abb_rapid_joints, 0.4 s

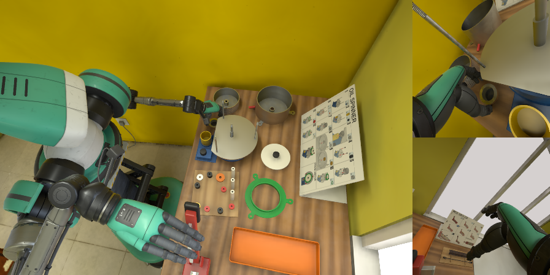R joints 133 63 -80 124 -113 92 -116, 452 -219 571, 49 -9 -87, 85 -15 50, 96, tips 15 -12 123, 21 106 124, 4 106 125, -13 107 122, -28 104 102. L joints -16 29 11 125 3 -83 53, 376 403 51, 0 0 -100, -69 -73 0, 65, tips 15 -7 124, 24 -87 126, 6 -87 125, -10 -41 66, -21 -39 60. Torso joints 290. Base. Camera 576 -291 1129, -17 47 -86, 97 21 -8
T_ROB_R: MoveAbsJ [133.1,63.2,-79.9,123.6,-113.3,92.4,-116.0], vmax, fine, tool0;
T_ROB_R: g_MoveTo 96.0;
T_ROB_R: Set_thumb [15.0,-12.0,123.1];
T_ROB_R: Set_index [21.1,105.7,124.2];
T_ROB_R: Set_middle [4.0,106.3,125.3];
T_ROB_R: Set_ring [-12.5,106.7,121.6];
T_ROB_R: Set_little [-28.2,104.4,102.2];
T_ROB_L: MoveAbsJ [-16.0,29.2,11.4,125.0,2.8,-82.8,52.7], vmax, fine, tool0;
T_ROB_L: g_MoveTo 65.2;
T_ROB_L: Set_thumb [14.9,-6.8,124.3];
T_ROB_L: Set_index [23.6,-86.8,125.6];
T_ROB_L: Set_middle [6.0,-87.1,125.3];
T_ROB_L: Set_ring [-10.2,-40.6,65.5];
T_ROB_L: Set_little [-21.2,-39.1,59.7];
Set_torso [290.0];
Set_base [0.0,0.0,0.0];

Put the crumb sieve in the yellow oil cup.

T_ROB_L: MoveAbsJ [-16.4,28.8,10.8,123.8,2.1,-81.1,52.9], vmax, fine, tool0;
T_ROB_L: g_MoveTo 65.4;
T_ROB_L: Set_thumb [14.9,-7.1,124.3];
T_ROB_L: Set_index [23.6,-86.3,125.6];
T_ROB_L: Set_middle [5.9,-86.5,125.3];
T_ROB_L: Set_ring [-10.2,-40.7,65.2];
T_ROB_L: Set_little [-21.5,-39.1,59.8];
